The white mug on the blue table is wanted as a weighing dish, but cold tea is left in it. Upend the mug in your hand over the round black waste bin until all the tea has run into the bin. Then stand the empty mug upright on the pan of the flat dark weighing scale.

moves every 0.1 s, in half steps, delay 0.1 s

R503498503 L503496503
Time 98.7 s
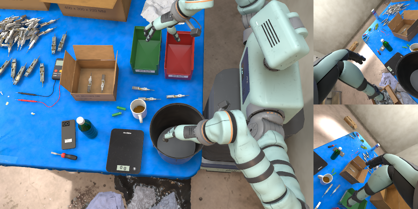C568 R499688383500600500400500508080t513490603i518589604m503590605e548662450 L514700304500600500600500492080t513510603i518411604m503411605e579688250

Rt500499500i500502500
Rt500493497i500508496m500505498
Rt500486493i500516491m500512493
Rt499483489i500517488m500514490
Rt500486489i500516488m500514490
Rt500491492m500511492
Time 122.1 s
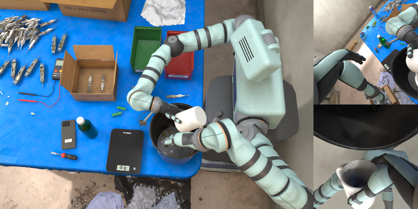C568 R521749334573468440561571536074t512492604i517581606m503577606e511748417 L514718303500600500600500492080t513510603i518411604m503411605e591699258

R511490504494498529500
R511488506495498534500
R509488506494496536500
R509488506494494536500
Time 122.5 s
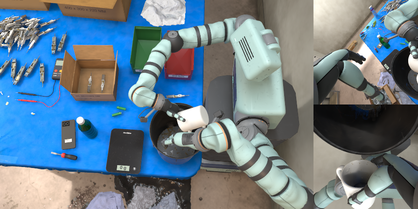C568 R522748335580484442541585533074t512492604i517581606m503577607e510740420 L514718303500600500600500492080t513510603i518411604m503411605e591699258

R509488506492494535500
R507488506492496537500
R505488507492496537500
R503488507492494535500
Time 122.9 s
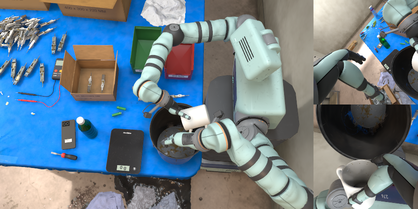C568 R523747336584502445517594530074t512492604i517581606m503577607e511734422 L514718303500600500600500492080t513510603i518411604m503411605e591699258

R501488506492494535500
R499488506492494535500
R495488505492494535500
R490490506490494535500
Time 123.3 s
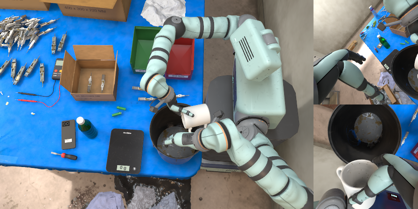C568 R523746337582525449485596524074t511492604i517582606m503577607e512724425 L514718303500600500600500492080t513510603i518411604m503411605e591699258

R484490507490494535500
R480488506490496535500
R472490504488496534500
R464490505488498536500
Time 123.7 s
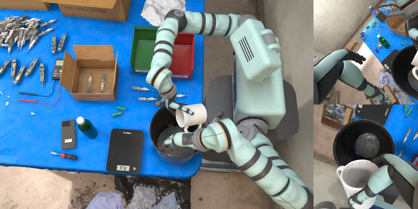C568 R519745338576541450462591516074t511492604i517582606m503577607e513720427 L514718303500600500600500492080t513510603i518411604m503411605e591699258

R458490505488500536500
R450490504488500534500
R444490504487500534500
R438492503487500534500
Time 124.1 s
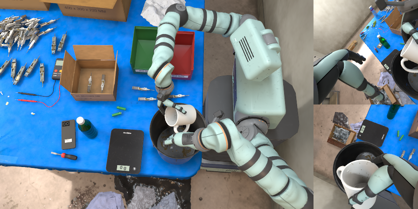C568 R507744338562557446436576507074t511492603i517581606m503577607e514716432 L514718303500600500600500492080t513510603i518411604m503411605e591699258

R432494502487500534500
R429496499486500536500
R424500500486502536500
R422506500487502534500
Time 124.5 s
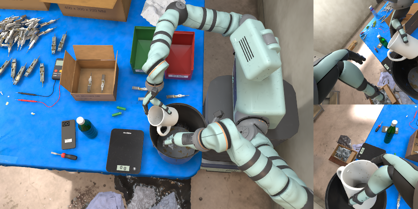C568 R492744337547565440419559500074t510492603i517581606m503577607e514717434 L514718303500600500600500492080t513510603i518411604m503411605e591699258

R421516497487500534500t503528503
R419526495487500534500
R421542495488500534500
R426556494491500533500
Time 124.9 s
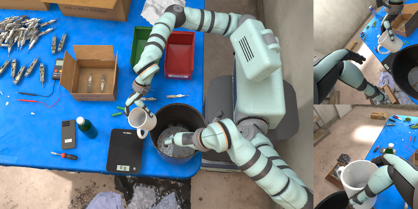C568 R473748336530569434407536495074t511492603i517581606m503577607e512723434 L514718304500600500600500492080t513510603i518411604m503411605e591699258

R434568492492498529500
R443580490492496527500
R454590488495498525500
R464596488495498522500t504528503
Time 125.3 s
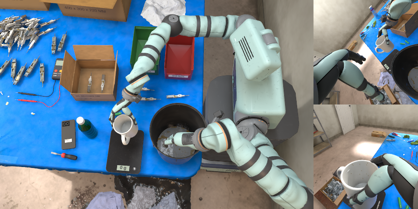C568 R457764333516570430401513491074t511492603i517581606m503577607e510736432 L513718303500600500600500492080t513510603i518411604m503411605e592699258

R473600490497498514500
R481598492496500507500e507578475
R491586494497502503500
R497572495
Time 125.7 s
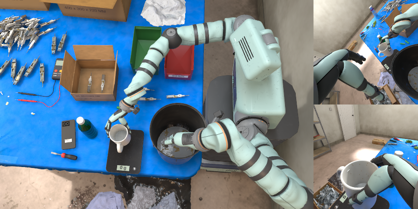C568 R449788330508570429401501489074t512492603i517581606m503577607e510755426 L513718303500600500600500492080t513510603i518411604m503411605e592699258

R500554498
R502534500
R504514501
hold
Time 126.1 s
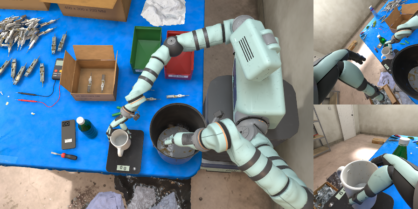C568 R449799330508570429401501490074t512492603i517581606m503577607e512760424 L514718303500600500600500492080t513510603i518411604m503411605e592699258

hold
hold
R503494503500500502500
hold
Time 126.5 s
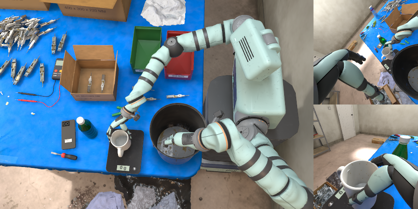C568 R449800330508570429400501490074t512492603i517581606m503577607e512760424 L514718303500600500600500492080t513510603i518411604m503411605e592699258

R503496503
hold
hold
hold
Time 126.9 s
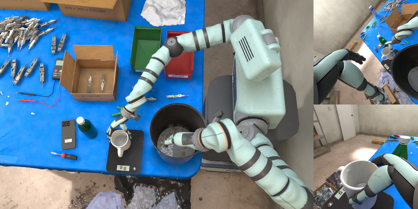C568 R449800330507570429400500490074t512492603i517581606m503577607e512761424 L513718303500600500600500492080t513510603i518411604m503411605e592699258

hold
hold
hold
hold
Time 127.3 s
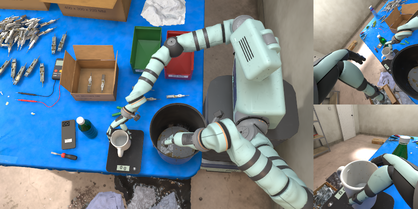C568 R449800330507570429400500490074t512492603i517581606m503577607e512760424 L513718303500600500600500492080t513510603i518411604m503411605e592699258

hold
hold
hold
hold
